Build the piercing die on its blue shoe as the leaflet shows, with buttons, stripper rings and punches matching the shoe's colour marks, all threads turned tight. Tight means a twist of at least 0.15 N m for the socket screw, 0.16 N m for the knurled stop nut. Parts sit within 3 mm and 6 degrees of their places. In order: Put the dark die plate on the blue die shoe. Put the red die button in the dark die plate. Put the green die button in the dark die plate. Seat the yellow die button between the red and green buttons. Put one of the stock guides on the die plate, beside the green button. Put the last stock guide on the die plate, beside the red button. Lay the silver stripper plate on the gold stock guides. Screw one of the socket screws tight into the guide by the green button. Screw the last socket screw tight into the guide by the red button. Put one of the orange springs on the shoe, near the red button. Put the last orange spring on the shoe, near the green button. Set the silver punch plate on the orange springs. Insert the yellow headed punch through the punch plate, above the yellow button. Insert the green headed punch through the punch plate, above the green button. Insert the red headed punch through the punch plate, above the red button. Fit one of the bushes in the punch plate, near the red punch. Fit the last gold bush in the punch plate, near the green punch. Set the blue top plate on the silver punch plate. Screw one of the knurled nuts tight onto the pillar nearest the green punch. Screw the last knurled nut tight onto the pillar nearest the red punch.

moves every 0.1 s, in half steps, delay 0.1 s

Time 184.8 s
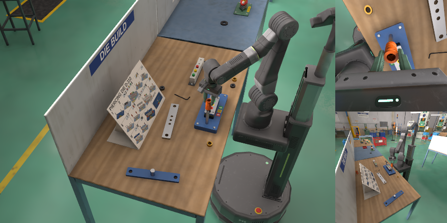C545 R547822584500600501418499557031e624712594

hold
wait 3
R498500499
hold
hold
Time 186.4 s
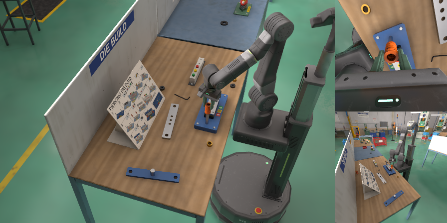C545 R547833583500600501418499557031e616712591

R500566500
R499564502
R499554502
R500542500
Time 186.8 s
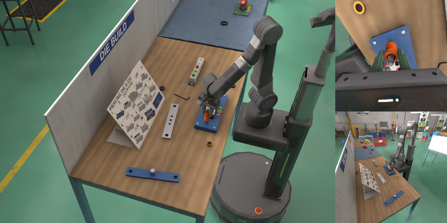C545 R547845583500600501418499557031e606713587

R500530500
R500522500
R500512500
hold
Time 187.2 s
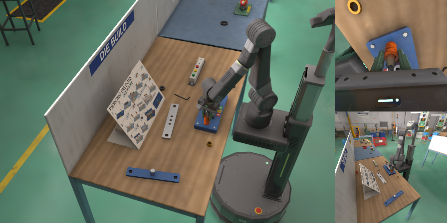C545 R547852583500600501418499557031e597715584

hold
R499500502500500500513
hold
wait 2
R502500501
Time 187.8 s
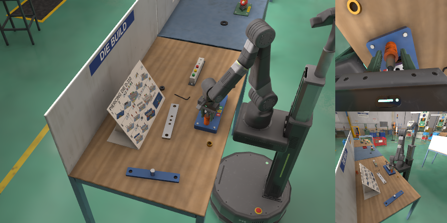C545 R547852583500600501418499557044e597715584

hold
R502494501
R500482500
R500470500
